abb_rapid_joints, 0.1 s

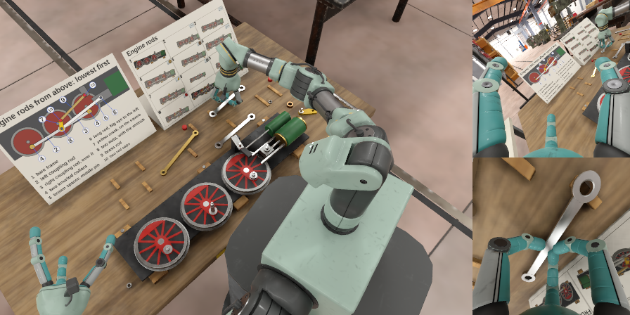R joints 58 43 -49 61 -152 109 159, 588 -422 3, 6 4 -100, 99 -9 5, 8, tips 0 -18 132, 8 7 131, -3 5 132. L joints 19 32 35 123 -115 99 -144, 459 307 318, 68 -73 -7, -74 -68 -1, 142, tips 0 82 147, 71 -41 147, -71 -41 147. Torso joints 367. Base. Camera 21 327 1071, 31 -44 -84, -82 -57 0
T_ROB_R: MoveAbsJ [58.2,42.8,-49.1,60.8,-152.0,109.1,159.1], vmax, fine, tool0;
T_ROB_R: g_MoveTo 7.7;
T_ROB_R: Set_thumb [0.0,-18.5,132.5];
T_ROB_R: Set_index [8.3,6.7,130.7];
T_ROB_R: Set_middle [-3.3,5.5,131.6];
T_ROB_L: MoveAbsJ [19.3,32.2,35.0,123.0,-115.2,99.1,-144.1], vmax, fine, tool0;
T_ROB_L: g_MoveTo 142.1;
T_ROB_L: Set_thumb [0.0,82.0,146.6];
T_ROB_L: Set_index [71.1,-41.0,146.5];
T_ROB_L: Set_middle [-71.1,-41.0,146.5];
Set_torso [367.1];
Set_base [0.0,0.0,0.0];

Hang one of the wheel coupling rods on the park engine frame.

T_ROB_R: MoveAbsJ [58.7,43.1,-49.4,61.5,-152.0,109.9,159.1], vmax, fine, tool0;
T_ROB_R: g_MoveTo 0.0;
T_ROB_R: Set_thumb [0.0,-4.1,123.4];
T_ROB_R: Set_index [-4.1,-2.4,119.8];
T_ROB_R: Set_middle [9.6,-6.5,118.4];
Set_base [-0.1,0.0,0.0];
